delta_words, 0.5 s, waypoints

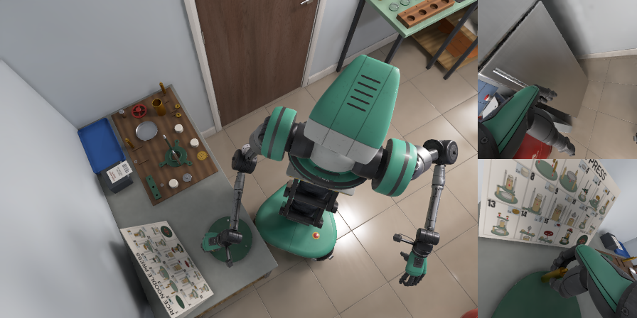R -201 1531 202, 0 100 0, -100 0 -5, 12, tips 15 33 124, 24 59 125, 6 62 124, -10 42 56, -22 42 51. L 615 1490 110, 0 100 1, 18 -1 98, 96, tips 15 12 123, 21 -106 124, 4 -106 125, -13 -107 122, -28 -104 102. Base. Camera 1609, -5 92 39, 100 5 0

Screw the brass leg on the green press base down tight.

R left 1 up 1 cw 37 tipleft 1 close 12t502514496i499495498m500496498r501500500l500500500 L right 0 B500500500
